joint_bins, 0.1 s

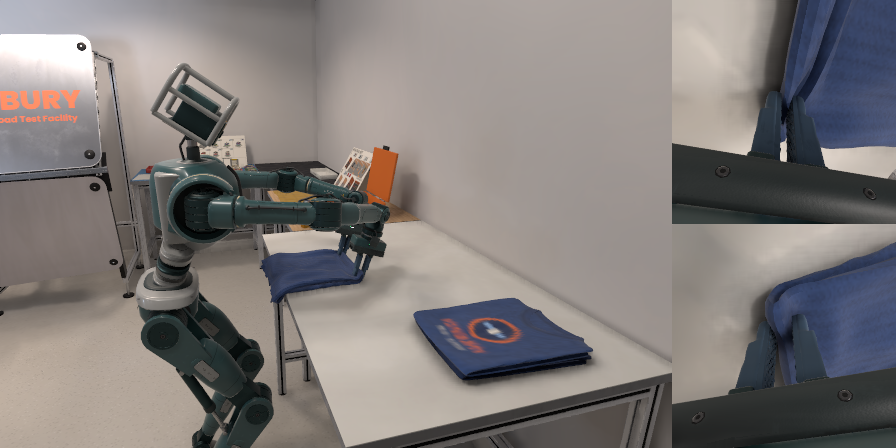R joints 88 16 -103 60 -73 90 133, 515 -106 26, -30 0 -95, -95 1 30, 16. L joints 84 15 -96 58 -79 93 -47, 520 99 26, -29 1 -96, -96 0 29, 7. Torso joints 351. Base. Camera 76 -1347 581, 27 92 -28, 96 -28 -1

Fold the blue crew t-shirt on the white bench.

129 128 128 128 128 129 128 62 128 128 128 128 128 128 128 14 128 128 128 128
